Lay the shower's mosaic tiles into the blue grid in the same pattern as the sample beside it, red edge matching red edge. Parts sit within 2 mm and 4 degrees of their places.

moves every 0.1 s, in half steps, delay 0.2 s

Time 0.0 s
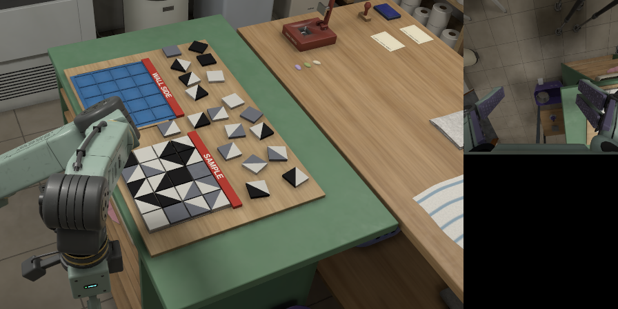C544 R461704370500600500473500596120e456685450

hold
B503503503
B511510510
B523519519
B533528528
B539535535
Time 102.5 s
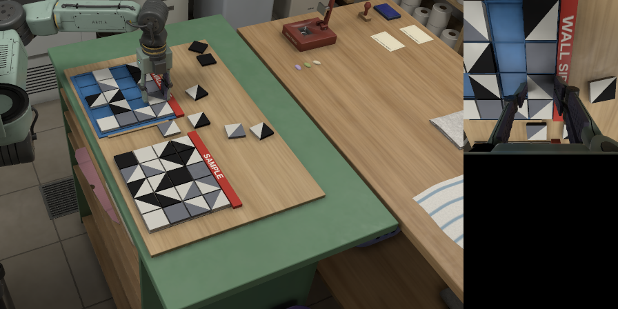C544 R467762570500600500590500543048e377713570

hold
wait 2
R500498500
R500488500
R503478500
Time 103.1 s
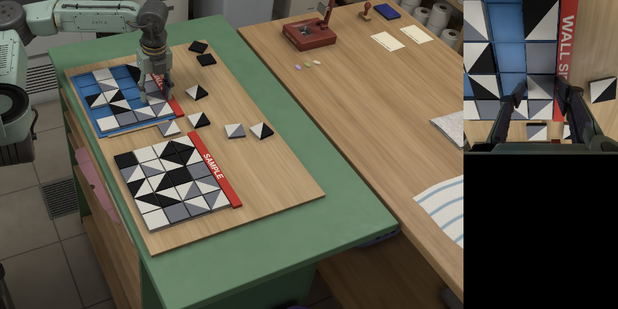C544 R467762570500600500590500543056e377713570

R515472494500498500500
R532472490e533476501
R555478480500496500500e554478503
R576486474500494500500e577484504
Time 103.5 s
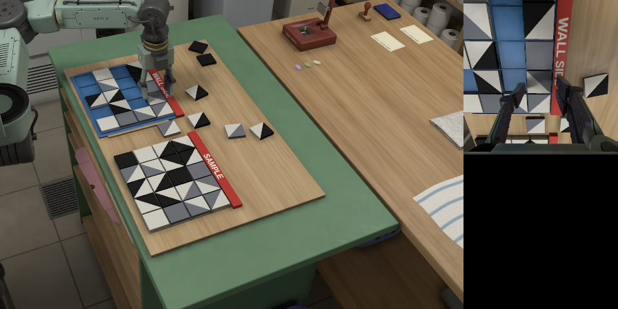C544 R470756569500600500590500544056e380710571

R591494468500494500500e592486501
R599496464500494500500e599486496
R604496461501494498500
R604500461501494498500
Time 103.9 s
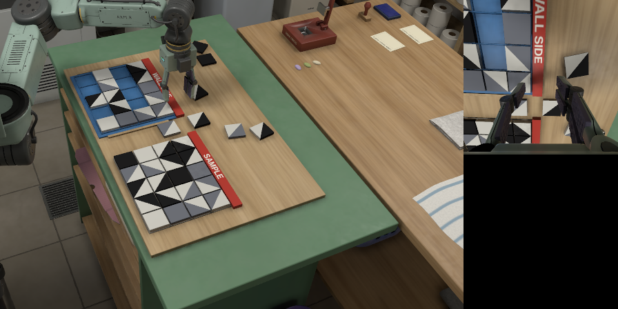C544 R488754563500600500588501548056e399706571

R606500462501494498500
R606500462500494500500e605494469
R606502462501492498500e604498464
R606506462501492498500e599500457
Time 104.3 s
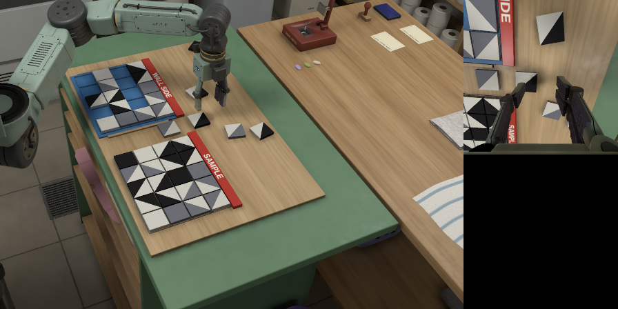C544 R510754555499600500586501552056e422706566

R602514464500494497500
R593516468500494497500
R578518474
R559516481501496498500
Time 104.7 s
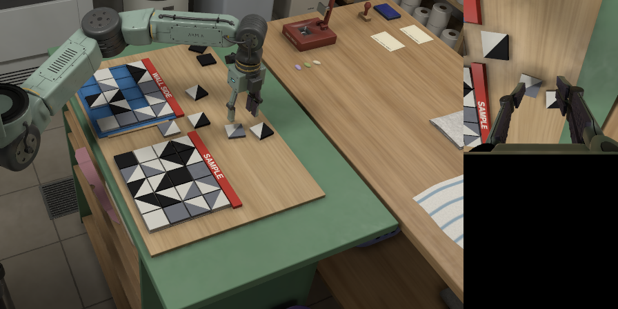C544 R531756547499600499583501556056e442707556

R540514486
R521510494501498498500
R510506498
hold
